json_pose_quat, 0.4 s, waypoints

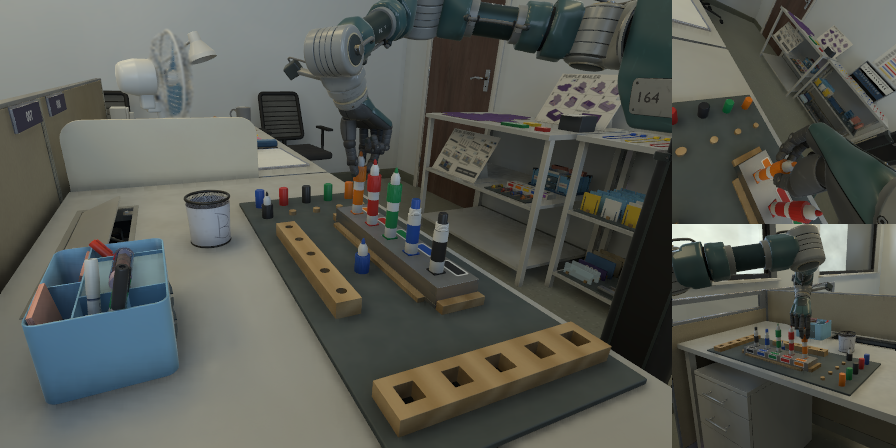R 506 -266 132, 1 0 -100, -86 -50 -1, 15, tips 12 33 126, 23 62 124, 3 64 123, -10 40 66, -21 39 59. Base. Camera 840 393 304, -38 -85 -36, -92 40 3
{"arm": {"position": [0.506, -0.266, 0.132], "rotation": [0.002, -0.867, 0.499, -0.002], "gripper": 0.015, "thumb": [0.012, 0.033, 0.126], "index": [0.023, 0.062, 0.124], "middle": [0.003, 0.064, 0.123], "ring": [-0.010, 0.040, 0.066], "little": [-0.021, 0.039, 0.059]}, "base": [0.000, 0.000, 0.000]}

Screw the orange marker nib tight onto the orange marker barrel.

{"arm": {"position": [0.503, -0.267, 0.131], "rotation": [0.002, -0.555, 0.832, 0.001], "gripper": 0.001, "thumb": [0.014, 0.048, 0.122], "index": [0.022, 0.056, 0.122], "middle": [0.004, 0.057, 0.120], "ring": [-0.010, 0.040, 0.065]}}
